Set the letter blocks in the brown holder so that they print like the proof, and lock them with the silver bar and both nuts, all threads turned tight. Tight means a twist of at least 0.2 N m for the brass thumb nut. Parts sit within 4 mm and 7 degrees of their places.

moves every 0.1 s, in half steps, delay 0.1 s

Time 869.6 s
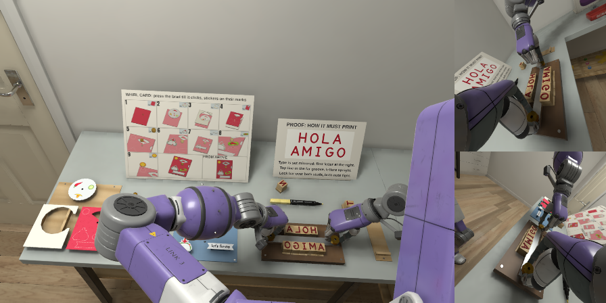C548 R589714358500600500400500510011t516529624i515564626m507545564r490543556e668651312 L541714360500600500411500455011t516471624i515436625m507455563r490457555e460630322

R501502499500552500500 L499500501501554501500t499491498i502513497e504532501
R501502499500552500500t500504499i501492498 L497500500500554500500e504552496
R501502499499560499500t501503499m500500501r500499501e505524476 L499502499499562499500i502512497e513556502
R501502499499574499500i501493498m500499502r500499502 L500502500499574501500t498494498i502511497
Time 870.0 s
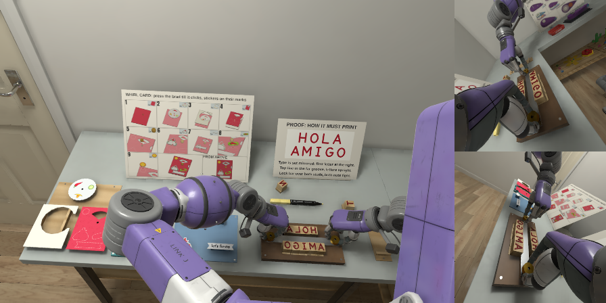C548 R589714358500600500412500548011t515529624i515565626m507545564r490543556e671651307 L541714361500600501400500492011t517471624i515436626m507455563r490457555e462633323

R501504499500588500500 L500502500499586501500t498497499i501508498
R503502500501602499500t501504499i501492498m500500502 L499502501500602500500t498498499i501507498m500501501r500500501
R501502501501612499500t501507499i502488497m499500500 L497502500500612500500m500501502r500501502
R501502501501620499500t501509498i502485496m500501499r500500499e425574520 L497502500500620503500t498496499i502509497e595506556
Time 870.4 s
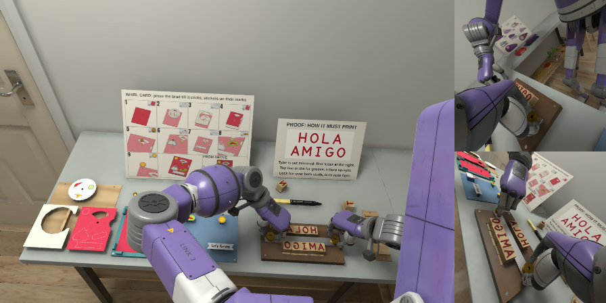C548 R589714358500600499454500589011t516529624i515565626m507544566r490542558e668661304 L541714360501600500413500549012t516472624i515435626m507455563r490457556e471641329

R501502499500618500500i502486496m500501498r500501498 L499500499500618503500t499493499i502512497
R501500499501596499500i502488497m500501498 L499500501500596503500t499490498i502514496
R500500497500564497500t500508498i501490497 L499500501500562503500t500488497i502516495m500499499r500499499e551496521
R500502497500544497500i501491497m500500499 L499500501500544503500t500489497i502515495
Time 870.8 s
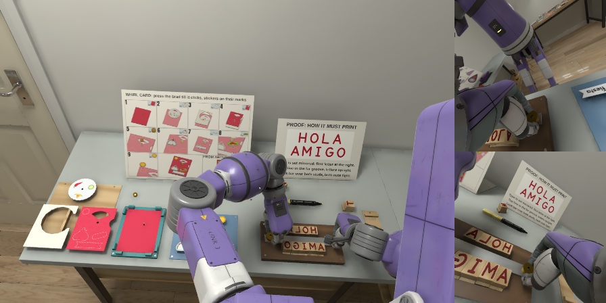C548 R589714358499600500530500595011t516528624i515563625m507545564r490543557e653675307 L542714360501600500473500596011t515471624i515436625m507456564r490458557e489642338

R499502499499536499500t500507499i501492498e464514512 L499500501500538503500t500491498i502513496e529488513
R499502499499536499500t500506499e466506516 L499500501501538501500t500492498i502512496m500500499r500500499
R496500499500536500500t500507499i501491498e478476541 L499500501501536501500t500493498i502512497
R499502499500532500500t500504499i500494499e496436565 L499500501501532501500t500496499i501507498
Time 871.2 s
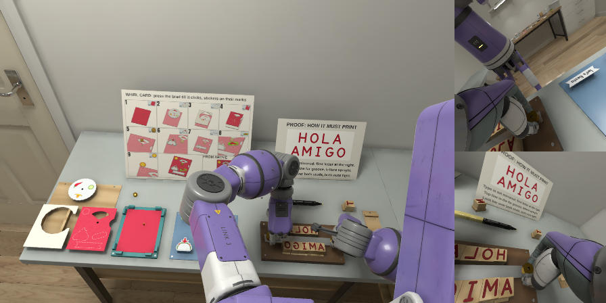C548 R589714358499600500557500582011t515528624i516564626m507545563r490543556e644678310 L542714360501600500502500600011t515471624i515436625m507455563r490457556e495639341

R503502500499524499500t501500500i500498500e502436557 L499502501500524503500t500499500i500501500m500500501r500500501
R503500500499512499500t501498500i500500499 L499500501501512501500t500501500i500499500
R500500500500500500500t500499500i500502500e503488509 L499500501501500501500t500502500i500499500
R500502500499476501500t500498500i500502500e521484502 L499500501500476500500t500502500i500499500
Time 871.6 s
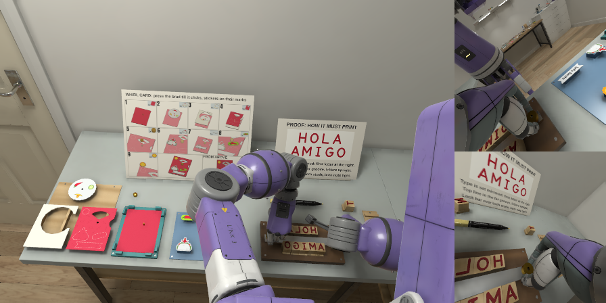C548 R589714358500600501570499572013t515527624i515565626m507545563r490543556e644668319 L541714360500600500519500598012t515472624i515434626m507455563r490457556e498639342

R501498501499434501500t500497500i500502500 L500498500500434500500t500503500i500498500
R500494500500398500500i500503500e588446476 L500496500500398500500e430504476
R500494500500382500500m500499505r500498504 L499496499500382500500
R500494500500378500500m500499506r500498506e593430461 L497496500500380500500i500499500m500500501r500501501e405496456
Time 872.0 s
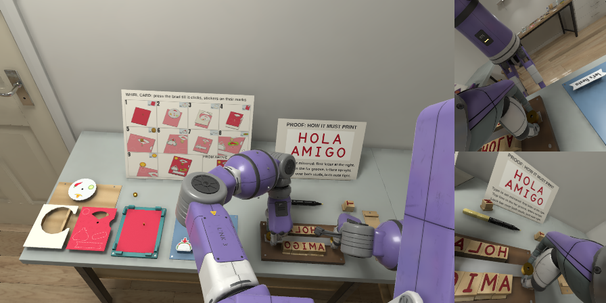C548 R589714358500600500545500589016t515525624i515567626m507545563r490543556e654662318 L541714360500600501489499599016t515474624i515432626m507455564r490457557e490640339

R500496500500376500500m500500506r500498507 L499498499499378499500m500501505r500502504
R500496500500382503500m500501504r500499505 L500498500500384497500t500501500m500502507r500502506e411488445
R500498500500396503500m500501503r500500503 L499500499500396497500r500502506
R499498501500408503500r500500502e514434512 L500498500500408497500m500501504r500501505
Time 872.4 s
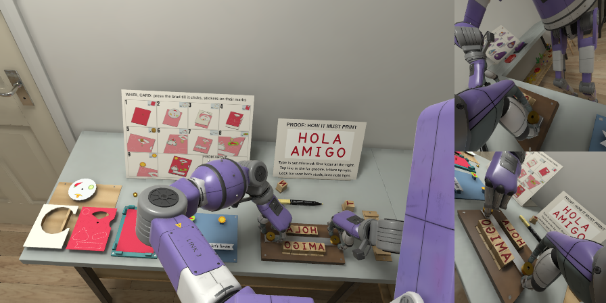C548 R589713358501600499462501592018t515524624i515570626m507544569r490540563e670648311 L541713361499600500417499556017t515475624i515430626m507456567r490459559e471639330

R499500501500418503500m499500502 L500500500499418499500e458472471
R501498504500430503500 L500500500500430500500m499500502
R501498504501438501500 L499500499500438500500m499500502
R500498503501440501500m500499501 L500500497500442497500m500499502
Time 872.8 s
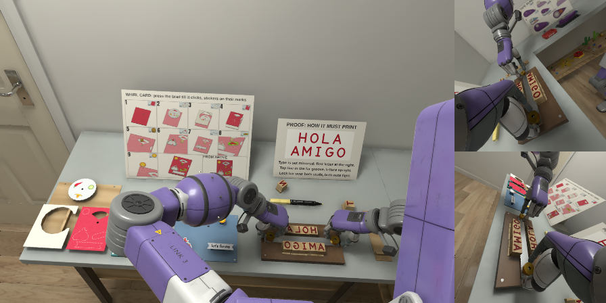C548 R589714358501600500414501552018t515524624i515570626m506545572r490540566e671636315 L541713361499600500400499496017t515476624i515430626m507457572r490460565e462633323

R499498501500438500500e483518514 L501500496499440499500e481516477
R497498500500432500500m500499501e480546508 L503500497500434500500m500499501e478554466
R499500499500428500500m500500501 L500500500500428500500e482576459
R499500499499426501500e463534525 L499500504501426499500r500500501e494578465
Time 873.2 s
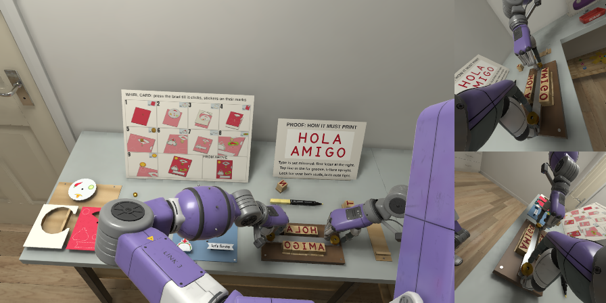C548 R589713358501600500401500510018t515524624i515570626m506544573r490540566e667639318 L541713360500600499411499455018t515476624i515430626m507457574r490460565e458636318

R499500501500412500500 L497502503501412501500
R500506500500396500500 L497504503501394501500
R499504501501386499500e411504558 L500502503503384500500
R500506500501382499500t500502500i500496499 L501506501501380499500t500499501i500504500
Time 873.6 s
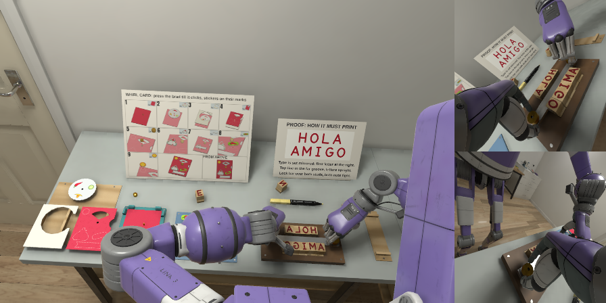C548 R589713358500600500412500453018t515524624i515570626m506544574r490540566e656645325 L541713360500600499451499413018t515476624i515430626m506457574r490460566e460651314

R500504500501382499500t500505500i500494499e403490549 L501504501500382500500t500496501i500506500
R501502501500390497500i500495500 L501502499500390503500t500495500
R501500501500428497500t500501500i500499500 L501500499500428503500t500497499i500504499
R501502501500470497500t500506498i501495498m500500499r500500499 L501502499500472503500t501496499i500501499
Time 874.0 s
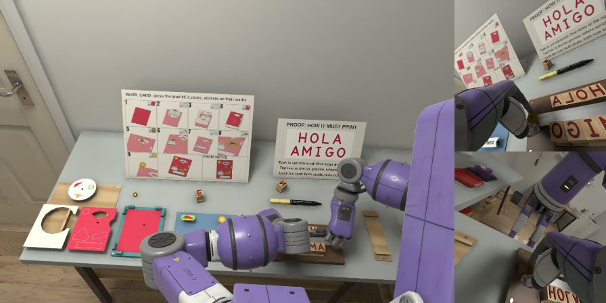C548 R589714358499600500484499401013t515527624i515565625m506544574r490540566e637644335 L541714361501600500541500409014t514474625i515435626m506457574r490460566e477665320

R501500501t501513496i502488496m500500497r500500497 Lt501496500i500501500
Rt501518495i502484495 Lt501496499i501504499
Rt501517495i502484495m500500497r500500497 L500500500499500501500t501492498i501510498m500500498r500500498
Rt501518495i502483495m500500497r500500497 Lt501487496i502514496m500500497r500500497
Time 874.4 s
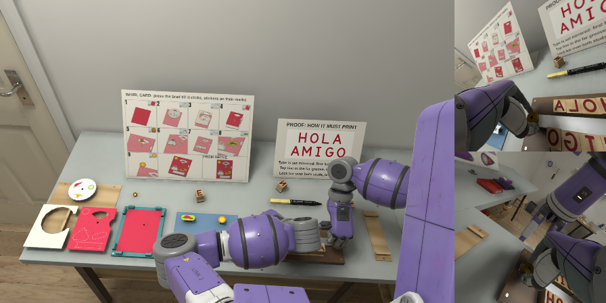C548 R589714358500600499497499400010t516529624i516564625m506544571r490540563e634644336 L541714360500600501552500415012t515473625i515436626m506456574r490460566e480668321

Ri503482494m500500497 Lt501488497i501512497m500500497r500500497
Rm500500497r500500497 Lt501489497i501510497m500500497r500500497
R501500501t501516495i503484495m500500497 Lt501491498m500500497r500500497
Rt501514496i502486496m500500497r500501497 Lt501492498i501508498m500500497r500500497
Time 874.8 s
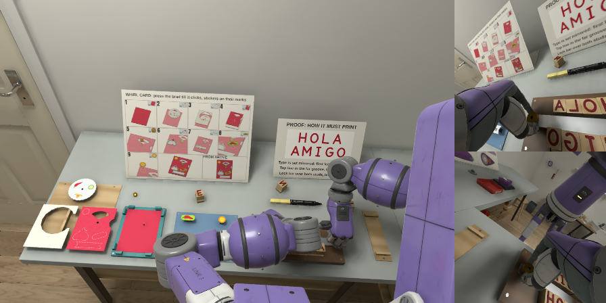C548 R589714358500600499497499400010t515529624i515564625m506544568r490540561e634644336 L541714360500600500552500415011t514472624i515437625m506456571r490460563e481668321

Rt501513496m500500497 Li501507498m500500497r500500497
Rt501512497i501487496m500500497r500501498 Lt501493498m500500497r500499497
R501500501503522500500t501511497i501488496m500501498r500501499 L500500500500522500500t501494499i501506499m500500497e480484500
R501500501503566500500t501510497r500501499 L501500501500566500500r500498499
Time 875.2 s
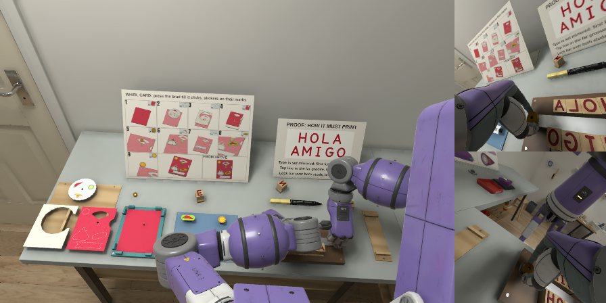C548 R589714358500600499497499400010t515529624i515564625m506544564r490541557e634644336 L541714360500600500552500415011t514472624i515437625m507456567r490460559e481668321

R500500500500602500500i502489497r500501499e577506468 L500500500500602500500t501493499i501507498
R501500501499618501500i502487496 L500500500500618500500t500494499i501506498
R501500501499620501500t503512497i502486496e596500447 L500502500499618499500t499495499i500504499m500500501r500500501e419428465
R501500501501618501500t503513497i502485496 L500502500499616499500t499496499m500500502r500501502
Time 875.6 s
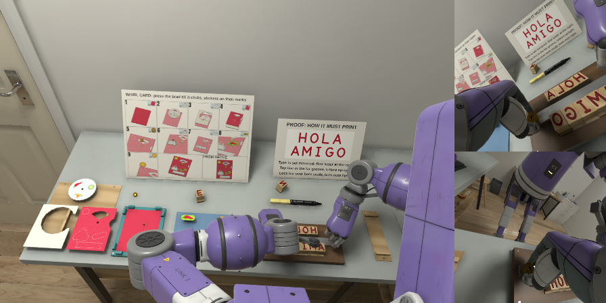C548 R589714358501600500441501419010t514530624i515565625m506545563r490543556e648645330 L541714360499600500494500400011t516473624i515437625m507456565r490458558e466658317

R501500501501606501500i503484495 L499500499499606499500i501505499m500500503
R501500501500594503500i502485496e563486453 L499500499500594497500e480440505
R501500501500582503500t502511497i502486496 L500500500500580497500t498497499r500500501
R501500501500576500500t502510497i502487496 L499500501499572499500
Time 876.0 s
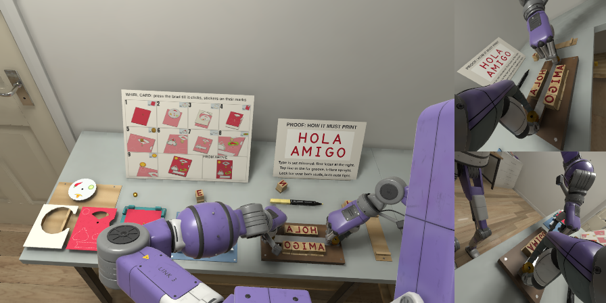C548 R589714358501600500402501483010t515530624i516565625m506545563r490543556e664643319 L541714360499600500426499432011t516472624i515435626m507456568r490459560e458645314

R503500500500572500500t501509498i502488497 L499502501499570499500
R501500499501570501500e525506471 L499502501500570500500i501507498
R501500499501570501500e521538461 L499500501500570500500t499496500i501509498m500500499r500500499
R501502499500574500500t501508498i501489497e514556459 L500500500499574501500t500495499e529534519
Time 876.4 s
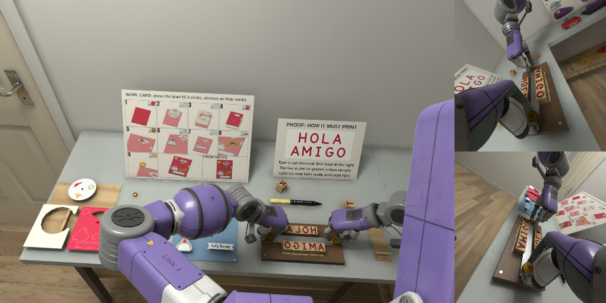C548 R589714358501600500406501534010t516530624i516565625m506545563r490543556e670641314 L541714361500600501403500477011t515472624i515435626m507456568r490459560e460638319

R503502500500582500500i501490497 L500502497497582500500t501495499i502511497m500500498r500499498
R501502501500590500500t501507498i501491497 L499502496497590500500t500498499i501508498
R501500501501600501500t501506498 L500500497499600501500t501499500i501506498
R500500500503610500500t501508498i501489497 L500502497500610503500t501500500m500500501r500501501e582506557
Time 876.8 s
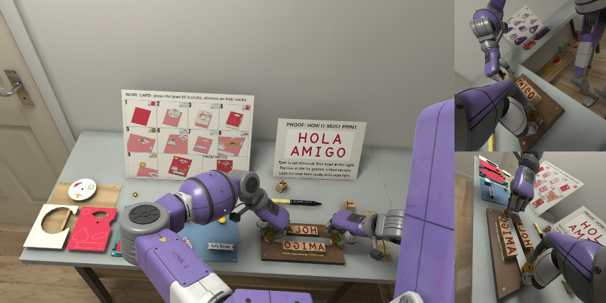C548 R589714358500600499440501580011t516529624i516565625m506545563r490543556e671652307 L541714361501600501406500534010t514470624i515435626m507456566r490458559e468644325

R500500500501620499500t500512497i501487497e430570526 L499502499500620503500t501499500m500500502r500501502
R500500500501620499500t501516495i502484495 L497500500501620501500t502498500i501507499
R500500500501608499500t501515495i502485495 L497500500499608501500e584486541
R500500500500590500500t502514496i502488496 L497500500499590501500i501508498
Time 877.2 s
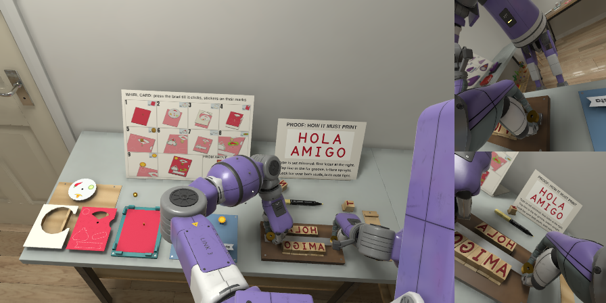C548 R589714358499600500517500599011t515528624i516563625m506545563r490543556e658667311 L542714360501600501461500592011t514471624i515435626m507456567r490459560e486645336

R500500500499580499500t501511497i501490497e429516535 L496500501501580501500i501506498
R499500499499556499500t500505499i500496499e457480544 L496500501501556501500t500499500i500502500
R500500500500530497500t500499500i500501500e481468538 L497500503501528501500t500500499i500499500
Lt500501500i500499500
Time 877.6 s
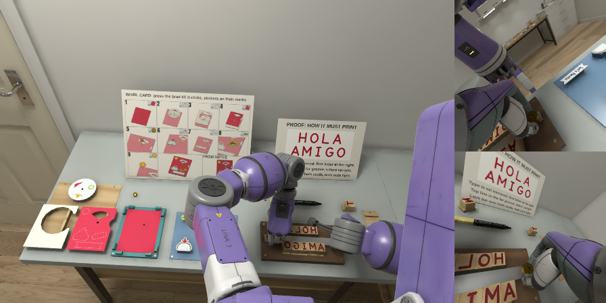C548 R589714358499600500564500576011t515528624i516563625m506545563r490543556e644671317 L542714360501600500513500599012t514472624i515435626m507456568r490459560e497643341

R500500500499494499500t501499500i500502500 L500500500501494501500t500502500i500499500
R500498500500454500500t501498500i500502500 L500500500500456500500t500503500i500498500e476500492
R501496501500410500500i500502500 L500498500500412500500t500504500i500496500
R501496501500386500500t500498500e598436472 L500496500500386500500
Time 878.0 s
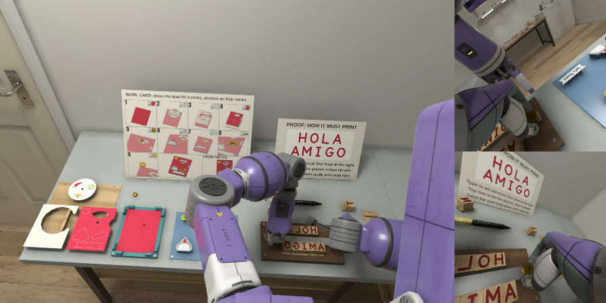C548 R589714358500600500566500575014t515526624i516565625m506545563r490543556e647667319 L541714360500600500515500599014t514473624i515432626m507456568r490459560e495643340

R500496500500378500500 L500496500500378500500t501501500m500500501r500500501e405504459
R500496497499378501500i500501500m500499504r500499503 L500496500500376497500i500500499m500501503r500501503
R500498497499380501500i500502500m500498507r500499505 L500496500500380497500m500500505r500501504e406494443
R500498500500390503500i499502500m500498507r500499506 L500498500500392497500m500500502r500501504
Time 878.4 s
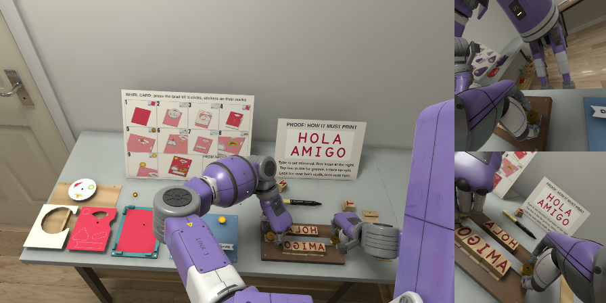C548 R589714359501600500492500600017t515524624i516567625m506545563r490543556e666654313 L541714361499600501439499579019t514476624i515429626m507456568r490459561e478644332

R500496500500406503500m500500506r500499506 L500498500500406497500i500501500m499500502
R500498500500414503500m500500502r500499505e507432521 L500500500500414497500m499500502
R500498503500422503500m500500502 L500498500501422499500r500500501e460480470
R501498504501430501500m500500502 L499500499500430500500
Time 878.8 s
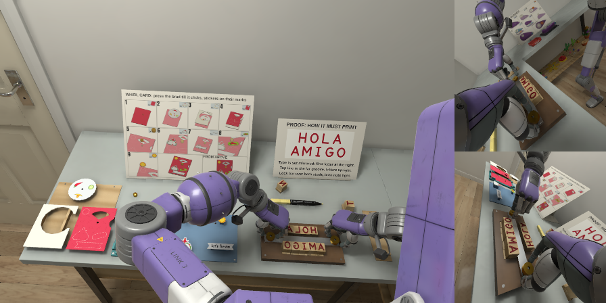C548 R589714358501600500427501568017t515524624i515569625m506543571r490541563e671641312 L541713361499600500401499517018t514476624i515429625m506457572r490460565e463642322

R501498504501436501500r500500501 L501498499499434499500
R500500503500434500500e483518514 L501502496499434499500e481518471
R499498501500426500500m500501501e477544511 L503500497499430499500e484550460
R497498497499420501500 L500500500500422500500e491574456
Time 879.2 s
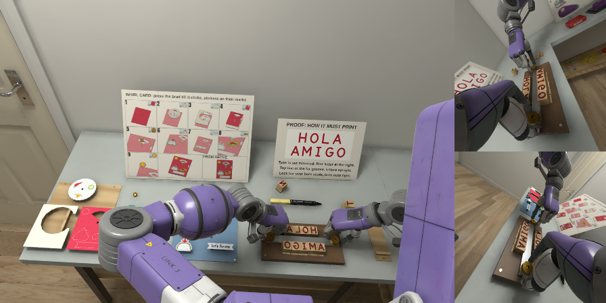C548 R590714359500600501403500525017t515524624i515570625m506543573r490541566e668636317 L541713361499600500405499467018t514476624i515430625m506457573r490460566e458640317

R499500499499414501500 L500500503503414500500e505586459
R500502500500402500500 L497504503501400501500
R499502501501388499500 L497504503501386501500
R497506500501378499500e403506560 L500504503503378500500
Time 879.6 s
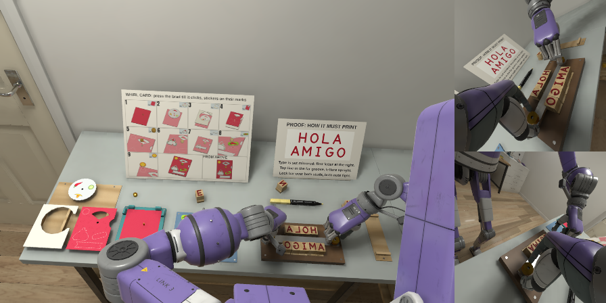C548 R589713358500600500409500459018t515524624i515570625m507543574r490541566e659642323 L541713360500600499446499416018t514476624i515430625m506457573r490460566e459656310

R499506499500380500500t500504500i500497500 L501504501503378500500t501497500i500504500
R500504500501384499500t500505500i500496500 L500504500500382500500t500496500i500505500
R501502501500400497500e422490534 L501502499499400501500t500496500i500505500
R501500501500440497500t500499500i500501500 L501500499500440503500t500499500i500501500
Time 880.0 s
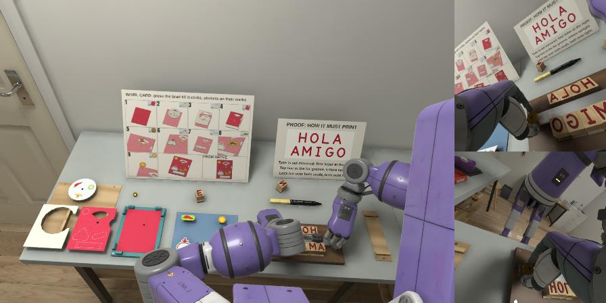C548 R589714358498600500471499404014t515527624i515567625m507543574r490541566e640644334 L541714361501600500528500404015t515475624i515432625m506457573r490460566e475672313

R501500501500478497500t500505499i501495499m500500499r500500499 L501500499t502494499i501505499m500500499r500500499
Rt501513497i502487497m500500497r500500497 Lt502487496i502512496m500500497r500500497
R501500501501500499500t502520494i503481494 Lt502481494i502517494
R501500501501514499500m500500497r500500497 L501500501499514501500m500500497r500500497
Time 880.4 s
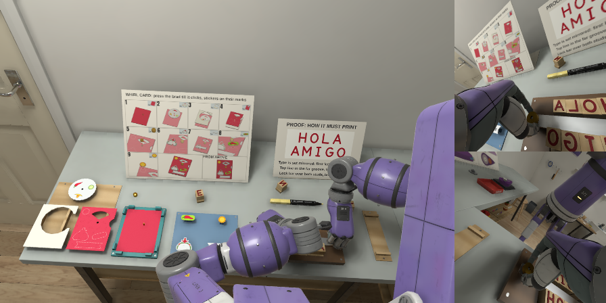C548 R589714358499600499497499400011t515528624i516566625m507544573r490541565e634642336 L541714360501600501553500415012t515473624i516436625m506457573r490460565e483677315

R501502501501558499500t501518494i502482494m500500497r500500497 L500500503499556501500t501481495i502516495m500500497r500500497e445466492
R500502500500598500500m500500497 L500500503500598500500m500500497
R500500500501618501500m500500497r500500497e594506457 L499500501500618500500t502481495m500500497r500500497
R501500501501618501500t503516495i503483495m500500497 L499502499499618499500t502482495i502514496m500500497
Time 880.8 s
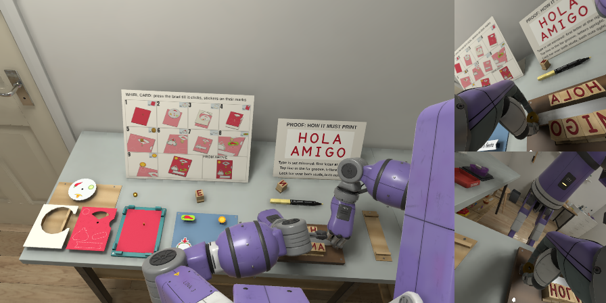C548 R589714358500600500471500404009t514531624i515565625m507544569r490541561e642643333 L541714361500600500528500404011t514472624i515437624m506457569r490460561e473671313

R501500501500616500500t503515495i503484495m500500497r500501497e593496444 L499502499499616499500t502484496i502513496m500500497r500499497e430422482
R500500503499612501500t503515496m500500497 L497502500499612499500t501486496i502513496m500500497
R500500503500600503500t503514496i502485495r500501498e567484449 L499502501500600497500t501488496i502512496m500499498r500499498e471426514
R501500501501586501500t502514496m500501498r500501498e550472463 L500502500500586497500t500489497i502511497r500499499e489424532
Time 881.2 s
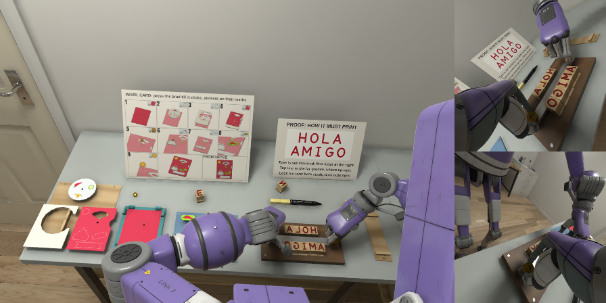C548 R589714358501600500406501466009t515530624i516565625m507544565r490541558e660643322 L541714360499600500440499420010t515471624i515436625m506457565r490459558e459656310

R503500503501580501500 L499500501499580499500t500490497i502510497m500499499r500499499e503428541
R503502503501574501500e527466482 L497500503500572500500t500488497i502512496r500499499e512450538
R503502500501568501500 L497502503500566500500t501487497i502514496r500499499
R501500499500562500500 L499502501500562500500t500486496i502515495
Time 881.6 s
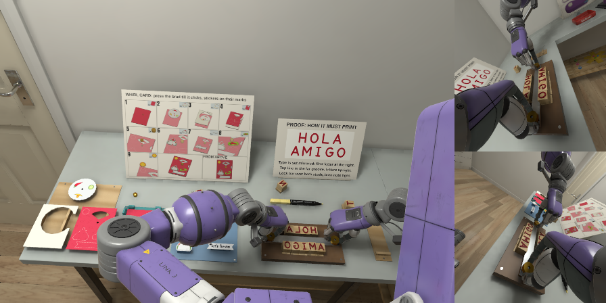C548 R589714358500600500403500523010t516530624i516565625m507545563r490542556e668637317 L541714360500600501406500466011t515471624i516436625m506455563r490458556e459642317

R500500500500562500500t502515495i502483495r500501500 L499500501497564500500t500485496i502516495
R501502501500570500500 L500500500497572500500t500487496
R501502501500580500500 L500502500500580500500i503515495
R501500501500588500500e489554491 L500502500500586500500e557508545
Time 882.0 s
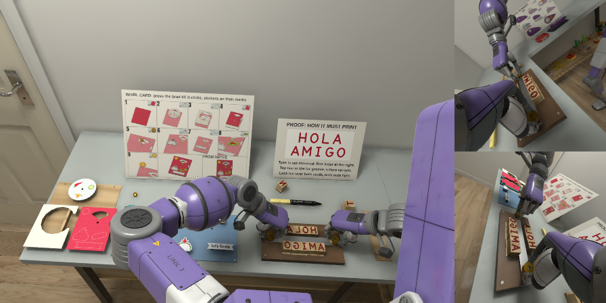C548 R589714358500600499423500564009t515530624i515565625m507545563r490543556e671640313 L541714361500600500401500513010t515470624i515435625m506455563r490457556e464644322

R501500501501602499500t501514496i502484495 L499502501499600501500
R500500503501614499500e446564524 L499502501500614503500t500487496i503517495
R500500503503622500500 L500500500501620501500t500486496i502519494
R501500501501620499500t501514496i502486496e412562541 L500500500501618501500t500485496e592492547
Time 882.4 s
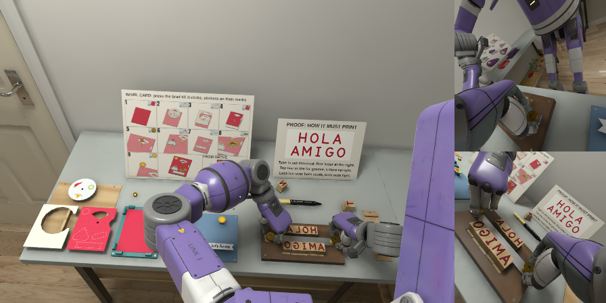C548 R589714358500600499485501599010t516530624i515564625m507545563r490543556e665653314 L541714360500600500433500575010t515470624i516435625m506455563r490457556e478645332

R501502501500620500500t501514496i502488497 L500502503501620501500t501485496
R501500501499602499500t501509498i501493498e413548528 L500500503501602501500t501490498i502511497
R503500500500562497500t500502500i500499500 L500500503500562503500t501498500i501502500
R501502501500524497500t501500500i500501500 L500502503500524503500t500501500i500499500
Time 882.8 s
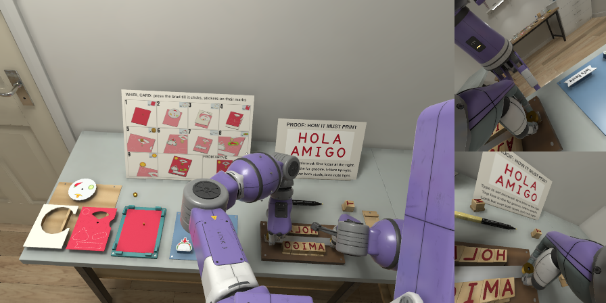C548 R589714358498600500562501579011t515528624i515564625m507545563r490543556e647665320 L541714360501600500509500600010t514470624i515435625m506455563r490457556e495644340

R501502501499502499500t501499500i500502500 L501502501501502501500t500501500i500499500
R500500500499478499500t501499500i500503500 L500500500501478499500t500502500i500499500
R499498501500434500500t501499500i500503500 L500498500501434499500t500502500e458500488
R501496501500396500500i500501500 L500498500500398500500i500499500
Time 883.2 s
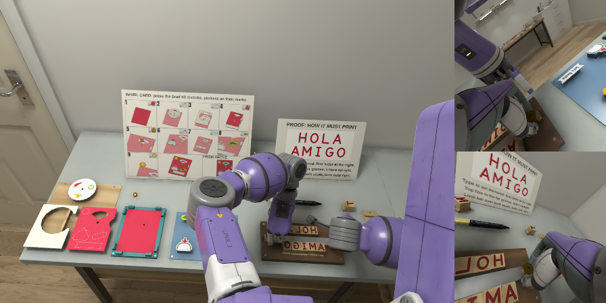C548 R589714358500600500565500576015t516526625i515566625m507545563r490543556e646666321 L541714361500600500513500599013t514472624i515432625m506455563r490457556e496644340

R501496499500380500500t500499499e600432465 L500496500500380500500
R500496497500380500500 L500496500499380499500i501500499
R499496499499380501500e576430463 L499496501499380499500t501502500m500501504r500501503e403498446
R500498500499380501500t499499500i500501500m500499504r500499503 L499500501500382497500r500501504
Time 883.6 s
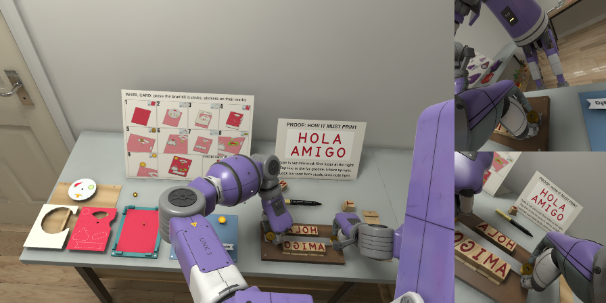C548 R589714358501600500494500600016t516525624i515567625m507545563r490543556e663654315 L541714361499600501440499580015t513473624i515431625m506455563r490457556e480645333

R500498500500392503500i500502500m500500506r500499505 L500500500500392497500r500501503
R499498499500404503500m500500506r500499505e512428513 L501500499500404497500i499500501e437484452
R500498500500416503500m500500505r500499505 L500498500501416499500m500500501
R501498504500430503500m500500502r500498504 L500498500501430499500m500500504r500501503
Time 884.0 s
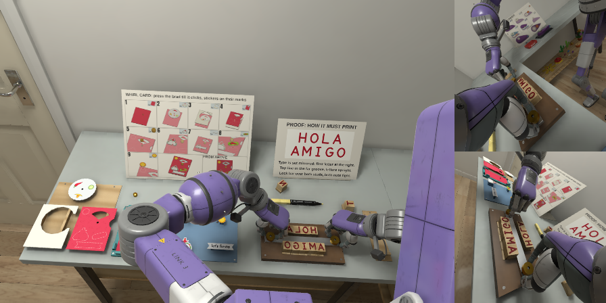C548 R589714358501600500425501566018t515524624i515569625m507544568r490542560e671640313 L541714361499600500401499515017t514475624i516431625m506456567r490458559e464643323

R501498504500438503500m499500502 L500500497499438499500m500500505r500501505
R501498504500442500500m499500502r500499502 L501500499499440499500t501501500m500500505r500501505e481502477
R499500501500438500500e486536505 L501500499500438500500m500500502e484528469
R497500500500426500500i500501500m500500502r500500501e480562505 L501500499500426500500m500500502r500500502e488558459
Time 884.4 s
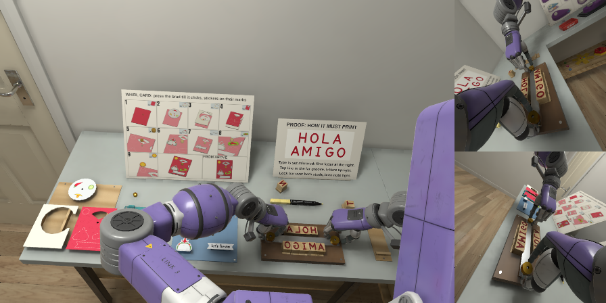C548 R589713359500600500404500526018t515524624i515569625m506544572r490540564e668632318 L541714361500600500405500469017t515475624i515430626m506457571r490460564e459641318

R500500497499418501500r500500501 L501500499500420500500m500500502e497578456
R500500500500408500500 L499500501501408499500e513588462
R499502501500392500500m500500501 L497502503501392501500
R497504500500382500500 L497504503501382501500
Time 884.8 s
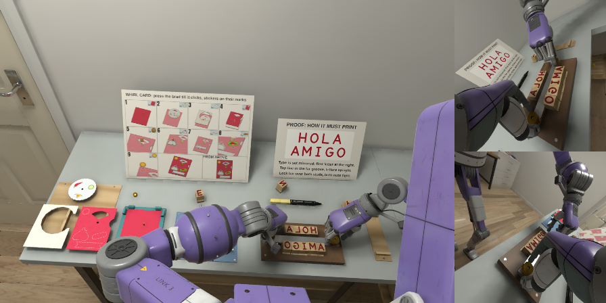C548 R589713358500600500405500469019t515523624i516570625m506544573r490540566e662642322 L541714360500600499437499423018t515476624i515430626m506457574r490460566e458655309

R497506500500378500500i500501500e401504556 L500504503503378500500i500502499
R500506500501382499500t500504500i500497500 L501506501501380501500t500496500i500506499
R501502501503386497500 L501504499500386500500i500505500
R501500501501416496500t500504500e436488526 L501502496499416501500t500501500i500501500
